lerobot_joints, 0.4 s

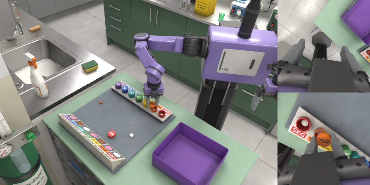R joints 116 113 66 136 -56 -120 50, 312 -413 977, 0 -1 -100, 26 -96 1, 37. L joints 155 2 37 82 12 -95 65, 487 45 1206, 0 0 -100, 0 -100 0, 94. Torso joints 781. Base. Camera 1191 -340 1845, -73 -12 -67, -17 98 1
{"right_j1.pos": 115.8, "right_j2.pos": 112.5, "right_j3.pos": 66.0, "right_j4.pos": 135.6, "right_j5.pos": -56.2, "right_j6.pos": -119.9, "right_j7.pos": 50.2, "right_grip.pos": 40, "left_j1.pos": 155.0, "left_j2.pos": 1.8, "left_j3.pos": 36.8, "left_j4.pos": 81.7, "left_j5.pos": 12.2, "left_j6.pos": -94.8, "left_j7.pos": 65.3, "left_grip.pos": 100, "t1.pos": 781.0, "forward.pos": 0.0, "left.pos": 0.0, "turn_left.pos": 0.0}

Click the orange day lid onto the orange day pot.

{"right_j1.pos": 115.3, "right_j2.pos": 112.5, "right_j3.pos": 65.7, "right_j4.pos": 137.4, "right_j5.pos": -56.4, "right_j6.pos": -119.2, "right_j7.pos": 51.7, "right_grip.pos": 31, "left_j1.pos": 155.0, "left_j2.pos": 1.8, "left_j3.pos": 36.8, "left_j4.pos": 81.7, "left_j5.pos": 12.2, "left_j6.pos": -94.7, "left_j7.pos": 65.2, "left_grip.pos": 100, "t1.pos": 781.0, "forward.pos": 0.1, "left.pos": 0.0, "turn_left.pos": 0.0}
